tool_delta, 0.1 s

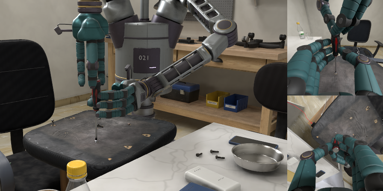R -183 251 1225, 1 100 0, -19 0 98, 25, tips 0 -25 232, 37 12 235, 0 29 235, -37 22 235. L -163 346 1238, -60 1 -80, -80 0 60, 18, tips 0 26 232, 37 -27 234, 0 -21 235, -37 -15 235. Camera 461, 0 25 97, 100 -1 0

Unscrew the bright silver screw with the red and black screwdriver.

R500500500500500500480t500511496i500496498m500493498r500492498 L500500500500500500485t500496499i500502499m500502500r500502499
